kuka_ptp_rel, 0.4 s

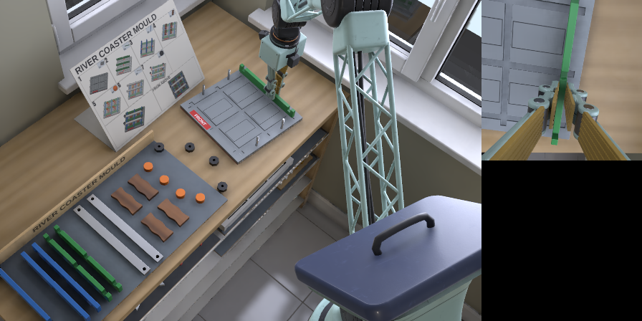R joints 39 49 93 0 39 -31, 692 -529 868, 0 0 -100, -13 -99 0, 11. Torso joints 121. Camera 72 567 2289, 30 -47 -83, -76 -65 9

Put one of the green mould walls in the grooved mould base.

PTP_REL {A1 0.42, A2 0.48, A3 0.09, A4 1.03, A5 -0.30, A6 -0.75}
GRIP(0.0)
